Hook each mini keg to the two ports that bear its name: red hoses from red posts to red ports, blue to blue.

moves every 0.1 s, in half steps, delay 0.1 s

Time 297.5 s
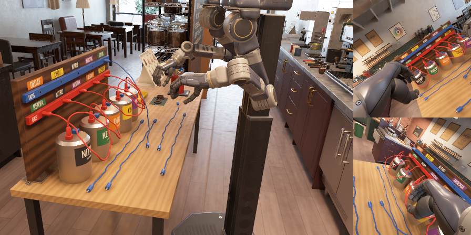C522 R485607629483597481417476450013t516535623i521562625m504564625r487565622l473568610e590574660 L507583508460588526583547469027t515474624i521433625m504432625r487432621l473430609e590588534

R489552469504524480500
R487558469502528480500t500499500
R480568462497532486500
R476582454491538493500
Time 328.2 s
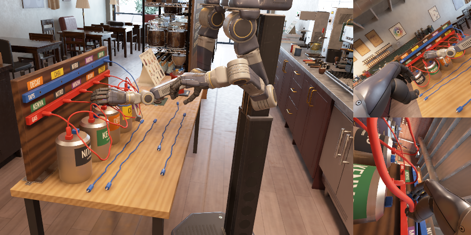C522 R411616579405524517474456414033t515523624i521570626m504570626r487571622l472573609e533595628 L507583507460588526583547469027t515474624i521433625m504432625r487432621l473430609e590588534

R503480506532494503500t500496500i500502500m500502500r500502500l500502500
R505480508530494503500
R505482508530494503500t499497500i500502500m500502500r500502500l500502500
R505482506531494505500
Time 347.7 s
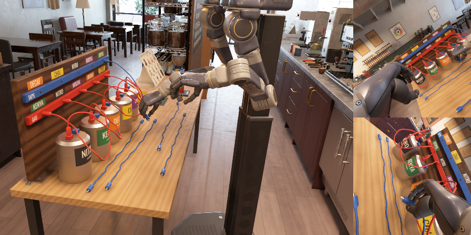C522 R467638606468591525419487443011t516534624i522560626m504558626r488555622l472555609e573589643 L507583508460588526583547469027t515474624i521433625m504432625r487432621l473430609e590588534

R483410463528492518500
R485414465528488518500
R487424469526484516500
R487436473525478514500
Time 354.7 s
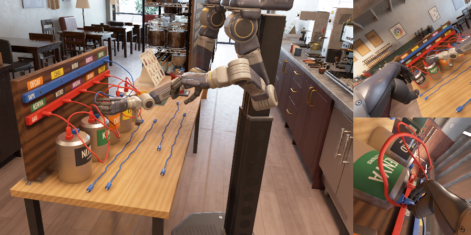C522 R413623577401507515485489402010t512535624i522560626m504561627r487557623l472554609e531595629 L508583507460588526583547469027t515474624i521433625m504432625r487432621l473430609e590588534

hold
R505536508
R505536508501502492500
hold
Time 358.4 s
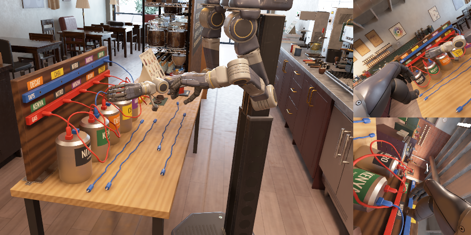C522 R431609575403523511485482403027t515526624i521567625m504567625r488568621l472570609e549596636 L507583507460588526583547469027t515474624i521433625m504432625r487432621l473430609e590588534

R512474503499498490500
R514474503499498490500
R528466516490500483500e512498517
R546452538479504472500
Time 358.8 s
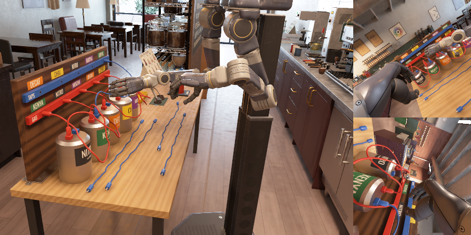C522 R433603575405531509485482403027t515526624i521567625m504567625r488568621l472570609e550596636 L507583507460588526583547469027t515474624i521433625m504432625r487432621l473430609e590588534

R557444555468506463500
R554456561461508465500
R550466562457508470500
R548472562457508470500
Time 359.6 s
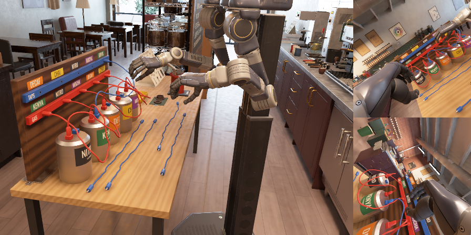C522 R456589599430570484462445426027t515526624i521567625m504567625r488568621l472570609e569590649 L507583507460588526583547469027t515474624i521433625m504432625r487432621l473430609e590588534

R551486570472498478500
R555488577476496476500
R560488583480498474500
R562488585486500473500
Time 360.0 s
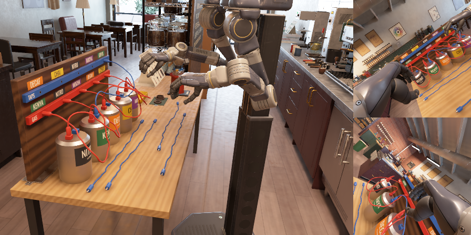C522 R468587615443576469453439437027t515526624i521567625m504567625r488568621l472570609e580583653 L507583508460588526583547469027t515474624i521433625m504432625r487432621l473430609e590588534

R564490587489504471500
R568488590491510467500
R562488581493514468500
R550488566493514472500
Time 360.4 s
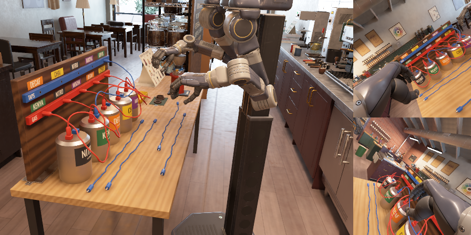C522 R482584632458583465439445443027t515526624i521567625m504567625r488568621l472570609e589577653 L507583508460588526583547469027t515474624i521433625m504432625r487432621l473430609e590588534

R532492541496510480500
R512498517
R500502502500502498500
hold
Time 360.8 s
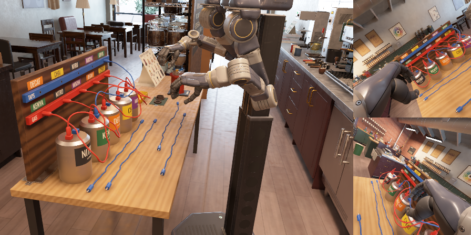C522 R489582641467588465428453449027t515526624i521567625m504567625r488568621l472570609e593574654 L508583508460588526583547469027t515474624i521433625m504432625r487432621l473430609e590588534

hold
B501504504
B503514513
B505528525
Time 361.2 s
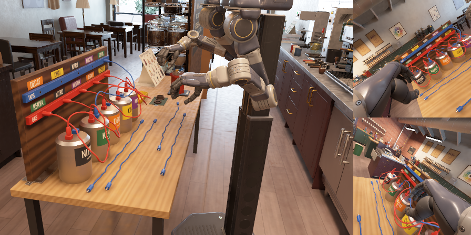C522 R489583641467588465428453450027t515526624i521567625m504567625r488568621l472570609e592574653 L508583507460588526583547469027t515474624i521433625m504432625r487432621l473430609e590588534

B507541535
B508549542
B509553546
B508553547
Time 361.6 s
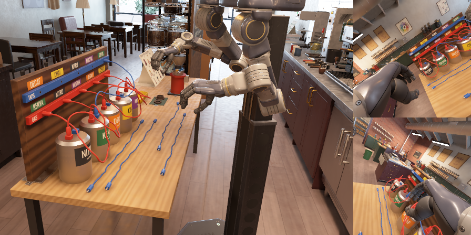C522 R482583610472588461434453441027t515526624i521567625m504567625r488568621l472570609e585573638 L517583480457588521586547480027t515474624i521433625m504432625r487432621l473430609e594588519

B508549544
B507541537
B505530526
B502516515
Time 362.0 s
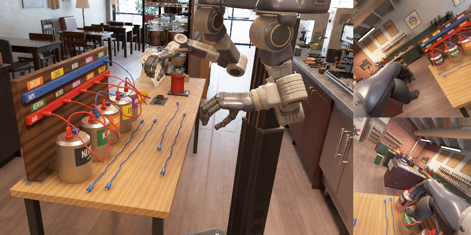C522 R479582577477588458442453433027t515526624i521567625m504567625r488568621l472570609e577574618 L530583452454588516588547491027t515474624i521433625m504432625r487432621l473430609e602588501

hold
hold
R499500510
hold
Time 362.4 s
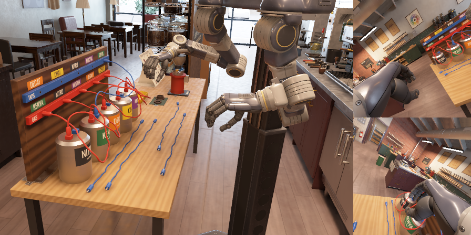C522 R479583575477588457443453433027t515526624i521567625m504567625r488568621l472570609e576574614 L532582451454588514588547492027t515474624i521433625m504432625r487432621l473430609e605588498

hold
hold
hold
hold
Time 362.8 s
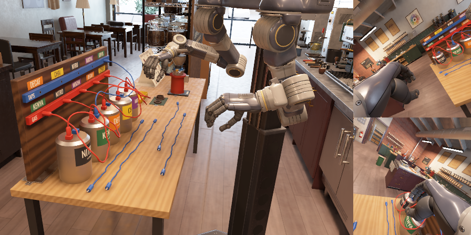C522 R479582574477588457443453433027t515526624i521567625m504567625r488568621l472570609e576574614 L532583450454588515588547492027t515474624i521433625m504432625r487432621l473430609e604588498

hold
R488526477501508492500t500503500i500497500m500498500r500497500l500498500
R477550450505516484500t500508498i500496499
R476554440504518482500t500502500i500498500r500498500
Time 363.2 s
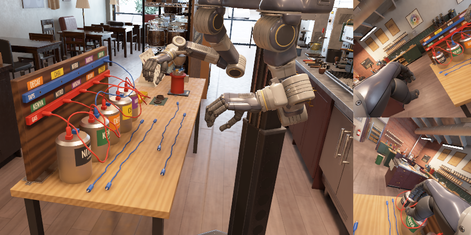C522 R478587571480589459439456435024t515527624i521566625m504566625r488566621l472569609e575574614 L532583451454588514588547492027t515474624i521433625m504432625r487432621l473430609e604588498

R477552442504520482500t501508498i500496499m500498499
R477550446504520482500t500497501i500501501m500500501
R477548450502520482500t501506499i500497500m500498500
R478548452502522482500t499496501i500502500m500500501
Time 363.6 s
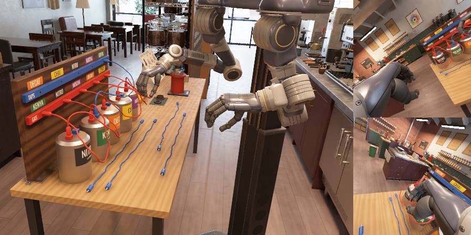C522 R473597560487592464426467442016t516533623i521563625m504565625r488565621l472568609e570578613 L532583450454588514588547492027t515474624i521433625m504432625r487432621l473430609e604588498

R476548452502522482500i500501500
R475550450502524478500m500501500
R475554448502528476500
R473556444504530478500t500499500
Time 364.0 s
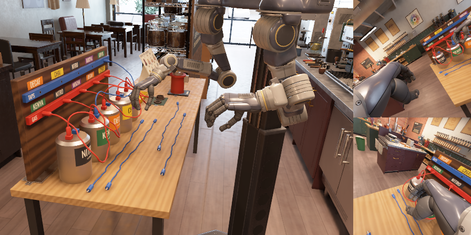C522 R467610547497594467411483458021t515529624i521565625m504565625r488565621l472568609e562586606 L532583451454588514588547492027t515474624i521433625m504432625r487432621l473430609e604588498

R473558442504530480500
R472560440504530480500
R474562440506530481500
R476562438511530487500
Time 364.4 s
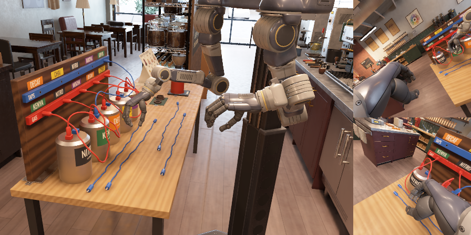C522 R461624534506595469402499480021t515529624i521565625m504565625r488565621l472568609e551592596 L532583450454588514588547492027t515474624i521433625m504432625r487432621l473430609e604588498

R478564436511530491500
R478566434514528497500
R478568434516526499500
R478570438514524503500
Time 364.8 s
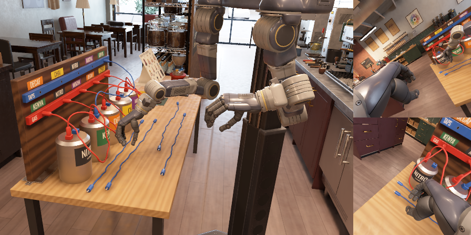C522 R456639519506597478400506501021t515529624i521565625m504565625r488565621l472568609e539596585 L532583450454588514588547492027t515474624i521433625m504432625r487432621l473430609e604588498

R479574444514522505500
R478582460513516507500
R474586476509508509500
R461576492507502511500
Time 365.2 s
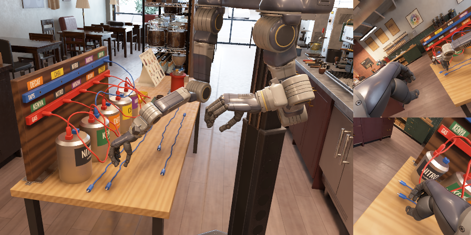C522 R450657508500599488401502516021t515529624i521565625m504565625r488565621l472568609e528595572 L532583450454588514588547492027t515474624i521433625m504432625r487432621l473430609e604588498

R446558505507500511500
R451536511505498510500
R465518511
R483506508500500502500
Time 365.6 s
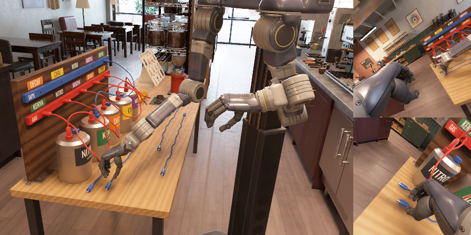C522 R439668508492599492401494515021t515529624i521565625m504565625r488565621l472568609e521593564 L532583450454588514588547492027t515474624i521433625m504432625r487432621l473430609e605588498

hold
hold
hold
R504526502500496502500
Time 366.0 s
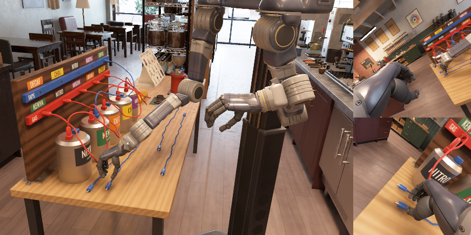C522 R438668509492599492401493515021t515529624i521565625m504565625r488565621l472568609e519593563 L532583450454588514588547492027t515474624i521433625m504432625r487432621l473430609e605588498

R504550502500494502500
R502544502
R500526502
R502518502
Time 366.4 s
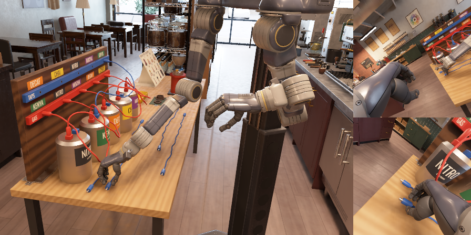C522 R438677509491599492401492512021t515529624i521565625m504565625r488565621l472568609e517591561 L532583450454588515588547492027t515474624i521433625m504432625r487432621l473430609e605588498

R502512502
R502506502
hold
Rt501503501i500495500m500495500r500495500l500495500
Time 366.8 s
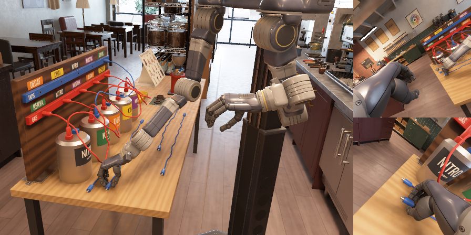C522 R438678508491599492401492512021t514529624i521565625m504565625r488565621l472568609e515591560 L532583450454588514588547492027t515474624i521433625m504432625r487432621l473430609e605588498

R500506504
R500506504500500500500t501504500i500495500m500495500r500495500l500494500
Rt501506500i500495500m500495500r500495500l500494500
Rt501502500i500499500m500495500r500495500l500494500
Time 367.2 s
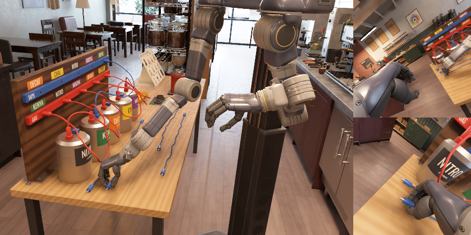C522 R438678508492599491401493512016t514529625i521560626m504560625r488560621l472562609e515591560 L532583450454588515588547492027t515474624i521433625m504432625r487432621l473430609e605588498

Rt502508498i500497499m500499499r500495500
Rt503520494i499491497m500497498
Rt504530488i499486494m501494496
Rt504532487i499483493m501491496r500498500l500498500
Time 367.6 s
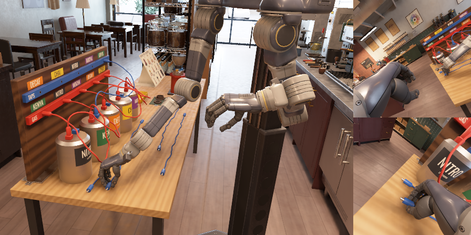C522 R438678508492599491401493512013t514531624i521559626m504559625r488555622l472557609e515591560 L532583450454588514588547492027t515474624i521433625m504432625r487432621l473430609e604588498

hold
hold
hold
R503490506
R505472506
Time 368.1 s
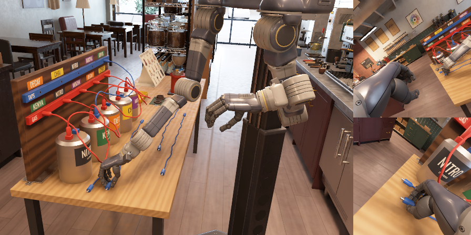C522 R438678508491599492401493512012t514533624i521559626m504559625r488554622l472555609e515591560 L532583450454588514588547492027t515474624i521433625m504432625r487432621l473430609e604588498

R513460509
R526456516
R534456519
R534454517502498502500
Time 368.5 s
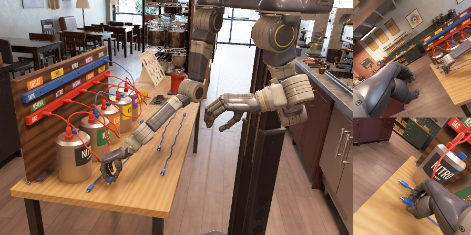C522 R441671510492599492401493512012t514533624i521559626m504559625r487555622l472555609e522594566 L532583450454588515588547492027t515474624i521433625m504432625r487432621l473430609e604588498

R530442521511490507500
R528430524521484512500
R520432522527480514500
R512440521527478514500
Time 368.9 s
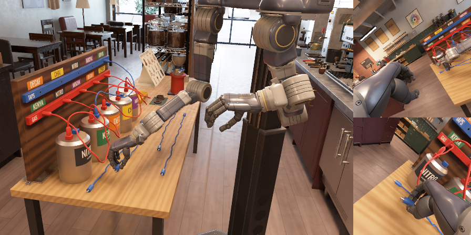C522 R447660514488599497401488507012t514533624i521559626m504559625r487555622l472555609e529596575 L532583450454588515588547492027t515474624i521433625m504432625r487432621l473430609e604588498

R508442521527478514500
R508438523527476512500
R510430525527476510500
R511426529527478508500
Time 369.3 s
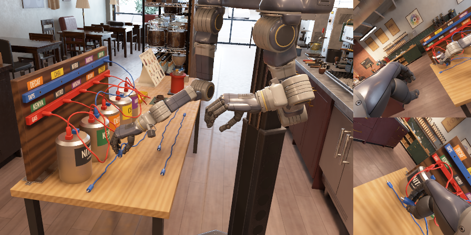C522 R449644520475595517404478484012t514533624i521559626m504559625r487555622l472555609e534596580 L532583450454588515588547492027t515474624i521433625m504432625r487432621l473430609e604588498

R509428529528478503500
R509430527528476501500
R508432525528476503500
R508438523528476503500
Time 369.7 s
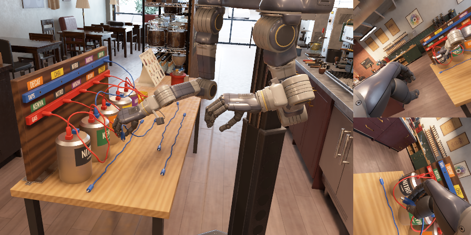C522 R451628527468589531410480462012t514533624i521559626m504559625r487555622l472555609e537596585 L532583450454588515588547492027t515474624i521433625m504432625r487432621l473430609e604588498

R506444522528476503500
R506448520529476505500
R506454518527474506500
R505458516527472506500
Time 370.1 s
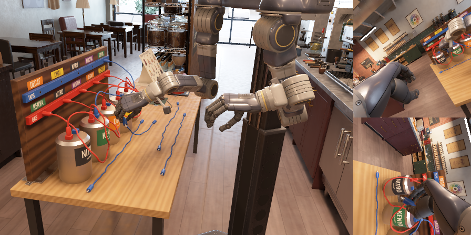C522 R452616531459581541418487445012t514533624i521559626m504559625r487555622l472555609e538596586 L532583450454588515588547492027t515474624i521433625m504432625r487432621l473430609e604588498

R505460516525474508500
R503462514523472510500
R497464510523472510500
R489468507521472510500
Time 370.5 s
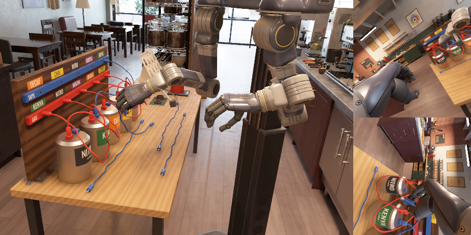C522 R452605535444569546434497425012t514533624i521559626m504559625r487555622l472555609e541595590 L532583450454588515588547492027t515474624i521433625m504432625r487432621l473430609e604588498

R488476505515478507500
R492484503509486505500
R496492500504492504500
R500498502
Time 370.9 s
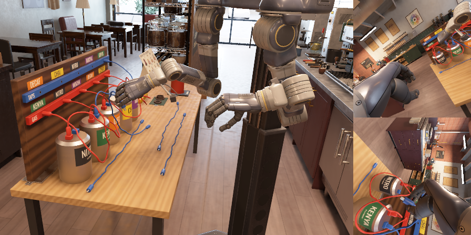C522 R449599535433560544447502415012t514533624i521559626m504559625r487555622l472555609e542595590 L532583450454588514588547492027t515474624i521433625m504432625r487432621l473430609e604588498

hold
hold
hold
B499499500
B495492500
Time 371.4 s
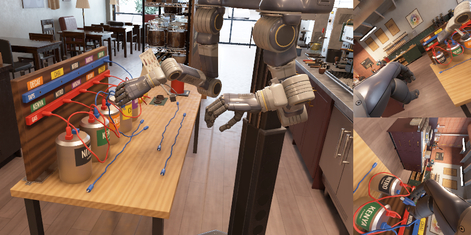C522 R449599535432559543448503414012t514533624i521559626m504559625r487555622l472555609e542595591 L532583450454588514588547492027t515474624i521433625m504432625r487432621l473430609e604588498

R502498502 B489479500
B484469500
B483468500
B487476500
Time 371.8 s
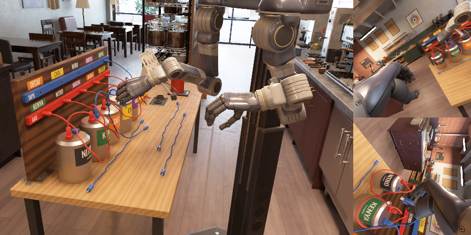C522 R450599543432559543448503414012t514533624i521559626m504559625r487555622l472555609e543595600 L533583457454588515588547492027t515474624i521433625m504432625r487432621l473430609e606588507

B494490500
hold
hold
hold
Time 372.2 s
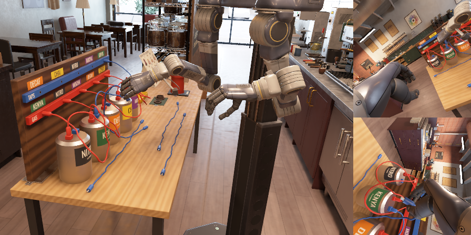C522 R451599556432560542448502415012t514533624i521559626m504559625r487555622l472555609e544595607 L534582470454588513588547491027t515474624i521433625m504432625r487432621l473430609e606588514

hold
hold
hold
hold
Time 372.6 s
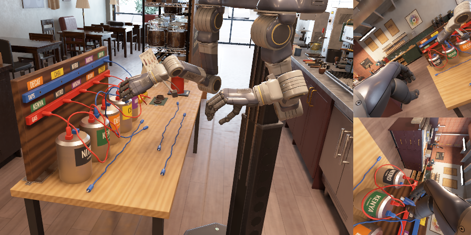C522 R451599550432559543448503414012t514533624i521559626m504559625r487555622l472555609e544595606 L534583465454588515588547492027t515474624i521433625m504432625r487432621l473430609e606588514

hold
hold
hold
R496498498500498502500
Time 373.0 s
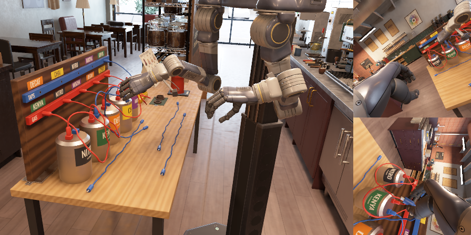C522 R451599551432559543448503414012t514533624i521559626m504559625r487555622l472555609e544595606 L534583466454588514588547492027t515474624i521433625m504432625r487432621l473430609e606588514

R465498487501490506500
R431498472501482510500
R414498464503478512500
R414498460503476512500
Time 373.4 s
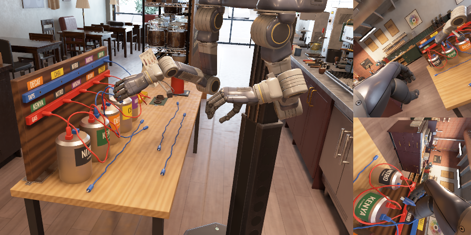C522 R443599547427556538455502411012t514533624i521559626m504559625r487555622l472555609e541596602 L534583466454588514588547492027t515474624i521433625m504432625r487432621l473430609e606588514

R418498459501476512500
R424498465501478512500
R429500468501480512500
R431502472501480512500
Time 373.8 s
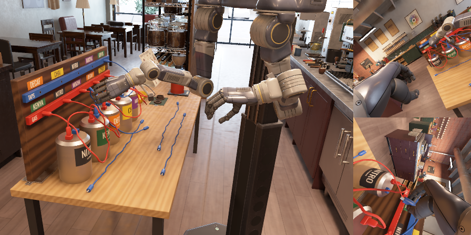C522 R423598538417549526470501405012t514533624i521559626m504560625r487555622l472555609e532596592 L533583466454588514588547492027t515474624i521433625m504432625r487432621l473430609e606588514

R434514478503482514500
R436528484503486516500
R445544491504492518500
R456552500502496518500
